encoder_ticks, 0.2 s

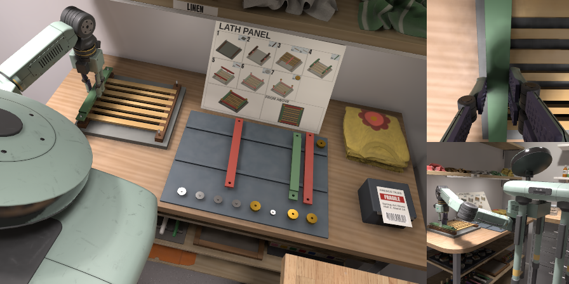R joints -76 107 77 90 73 102 -24, 684 253 875, 0 0 -100, 12 -99 0, 25. Torso joints 502. Base. Camera -45 -306 1682, 62 12 -77, 28 -96 8
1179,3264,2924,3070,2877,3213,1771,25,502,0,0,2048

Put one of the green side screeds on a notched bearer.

1178,3259,2928,3076,2881,3207,1769,14,502,0,0,2048
